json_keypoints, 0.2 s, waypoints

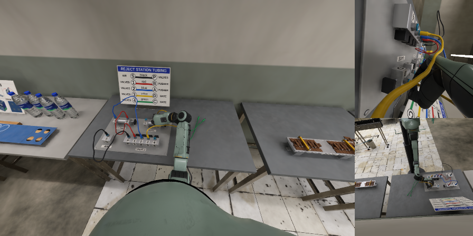R 718 -29 78, 84 15 -53, -16 99 1, 0, tips 22 43 129, 24 67 132, 8 54 76, -14 52 67. Base. Head -15 48. Camera 107 -20 737, 65 -17 -74, -26 -97 0
{"arm": {"points": [618.0, -46.5, 141.3, 720.0, -39.0, 77.7, 716.7, -19.2, 78.0], "thumb": [22.0, 43.0, 128.9], "index": [24.4, 67.2, 132.0], "middle": [8.2, 54.1, 75.9], "ring": [-13.8, 51.7, 66.9]}, "base": [0.0, 0.0, 0.000], "head": [-0.258, 0.836]}

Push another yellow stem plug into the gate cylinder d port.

{"arm": {"points": [617.3, -46.2, 137.6, 719.0, -38.8, 73.6, 715.8, -19.1, 73.8], "thumb": [22.0, 42.1, 128.9], "index": [24.4, 68.2, 132.0], "middle": [8.3, 54.0, 76.0], "ring": [-13.8, 51.6, 66.8]}}
